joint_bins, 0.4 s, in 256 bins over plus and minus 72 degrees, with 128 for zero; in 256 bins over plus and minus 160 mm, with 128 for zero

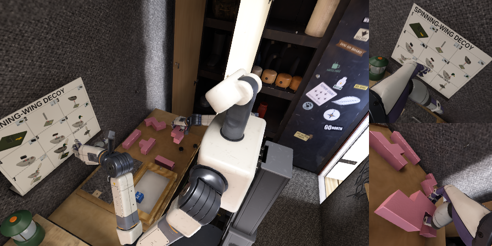R joints -24 53 1 107 10 -36 33, 455 -475 846, 21 -26 -94, 98 0 22, 36, tips 15 19 124, 23 71 125, 6 71 125, -10 40 60, -21 40 54. L joints 26 21 -14 135 13 -79 96, 560 135 1221, 60 -72 -36, -77 -64 -3, 96, tips 15 12 123, 21 -106 124, 4 -106 125, -13 -107 122, -28 -104 102. Torso joints 791. Base. Camera 16 535 1841, 27 -71 -65, -91 -41 7

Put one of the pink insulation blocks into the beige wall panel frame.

119 145 128 143 141 136 121 58 128 128 128 128 128 128 128 128 128 127 129 126 128 129 126 128 128 128 128 128 128 128 255 128 128 128 128 128 128 128 128 128 128 128 128 128 128 128 128 128 128 128
